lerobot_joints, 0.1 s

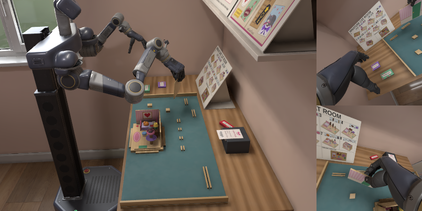R joints 2 76 -57 75 32 -99 79, 596 24 1037, 4 23 -97, 92 -38 -5, 0, tips 15 38 124, 24 52 126, 6 54 125, -10 43 56, -22 42 51. L joints 91 77 -48 119 83 -98 19, 367 368 1090, 0 0 -100, -100 0 0, 96, tips 15 12 123, 21 -106 124, 4 -106 125, -13 -107 122, -28 -104 102. Torso joints 559. Base. Camera 479 -1437 1697, 0 87 -49, 100 -2 -4
{"right_j1.pos": 2.1, "right_j2.pos": 76.4, "right_j3.pos": -56.8, "right_j4.pos": 74.6, "right_j5.pos": 32.1, "right_j6.pos": -98.9, "right_j7.pos": 79.3, "right_grip.pos": 0, "right_thumb_x.pos": 14.9, "right_thumb_y.pos": 38.0, "right_thumb_z.pos": 124.3, "right_index_x.pos": 23.7, "right_index_y.pos": 52.4, "right_index_z.pos": 125.5, "right_middle_x.pos": 5.8, "right_middle_y.pos": 53.7, "right_middle_z.pos": 125.2, "right_ring_x.pos": -10.0, "right_ring_y.pos": 43.2, "right_ring_z.pos": 55.8, "right_little_x.pos": -21.7, "right_little_y.pos": 41.7, "right_little_z.pos": 51.1, "left_j1.pos": 91.0, "left_j2.pos": 76.7, "left_j3.pos": -48.4, "left_j4.pos": 119.0, "left_j5.pos": 83.2, "left_j6.pos": -98.3, "left_j7.pos": 19.3, "left_grip.pos": 100, "left_thumb_x.pos": 15.1, "left_thumb_y.pos": 12.0, "left_thumb_z.pos": 123.1, "left_index_x.pos": 21.1, "left_index_y.pos": -105.7, "left_index_z.pos": 124.2, "left_middle_x.pos": 4.0, "left_middle_y.pos": -106.2, "left_middle_z.pos": 125.3, "left_ring_x.pos": -12.5, "left_ring_y.pos": -106.9, "left_ring_z.pos": 121.5, "left_little_x.pos": -28.1, "left_little_y.pos": -104.4, "left_little_z.pos": 102.2, "t1.pos": 559.4, "forward.pos": 0.0, "left.pos": 0.0, "turn_left.pos": 0.0}

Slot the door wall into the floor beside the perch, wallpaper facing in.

{"right_j1.pos": 7.9, "right_j2.pos": 74.3, "right_j3.pos": -55.5, "right_j4.pos": 83.2, "right_j5.pos": 32.0, "right_j6.pos": -107.5, "right_j7.pos": 85.4, "right_grip.pos": 0, "right_thumb_x.pos": 17.1, "right_thumb_y.pos": 53.7, "right_thumb_z.pos": 118.5, "right_index_x.pos": 21.7, "right_index_y.pos": 43.4, "right_index_z.pos": 122.6, "right_middle_x.pos": 5.4, "right_middle_y.pos": 47.0, "right_middle_z.pos": 122.0, "right_ring_x.pos": -10.1, "right_ring_y.pos": 43.5, "right_ring_z.pos": 55.6, "right_little_x.pos": -21.3, "right_little_y.pos": 41.7, "right_little_z.pos": 51.1, "left_j1.pos": 91.0, "left_j2.pos": 76.7, "left_j3.pos": -48.4, "left_j4.pos": 119.0, "left_j5.pos": 83.1, "left_j6.pos": -98.3, "left_j7.pos": 19.3, "left_grip.pos": 100, "left_thumb_x.pos": 15.1, "left_thumb_y.pos": 12.0, "left_thumb_z.pos": 123.1, "left_index_x.pos": 21.1, "left_index_y.pos": -105.7, "left_index_z.pos": 124.2, "left_middle_x.pos": 4.0, "left_middle_y.pos": -106.2, "left_middle_z.pos": 125.3, "left_ring_x.pos": -12.5, "left_ring_y.pos": -106.9, "left_ring_z.pos": 121.5, "left_little_x.pos": -28.1, "left_little_y.pos": -104.4, "left_little_z.pos": 102.2, "t1.pos": 559.4, "forward.pos": -0.1, "left.pos": 0.1, "turn_left.pos": 0.0}
